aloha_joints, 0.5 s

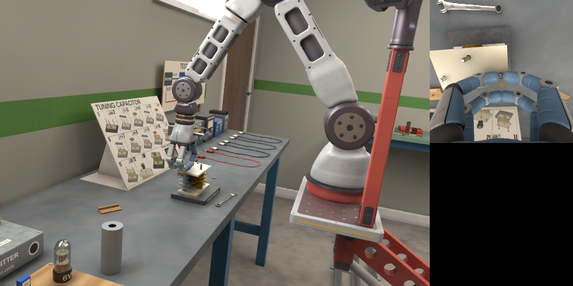R joints -4 30 121 0 29 -83, 710 35 92, 0 0 -100, 5 100 0, 5, tips 18 -10 130, 18 10 131, -18 6 130, -18 -6 130. Torso joints 482. Base. Camera 281 1070 442, 29 -93 -22, -94 -32 9
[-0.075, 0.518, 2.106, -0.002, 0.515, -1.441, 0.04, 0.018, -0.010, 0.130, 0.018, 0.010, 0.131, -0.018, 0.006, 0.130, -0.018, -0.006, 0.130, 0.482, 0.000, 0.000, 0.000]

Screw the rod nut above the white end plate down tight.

[-0.044, 0.504, 2.139, -0.002, 0.491, -0.476, 0.00, 0.018, -0.003, 0.126, 0.018, -0.002, 0.124, -0.018, -0.003, 0.125, -0.018, 0.003, 0.125, 0.482, 0.000, 0.000, 0.000]
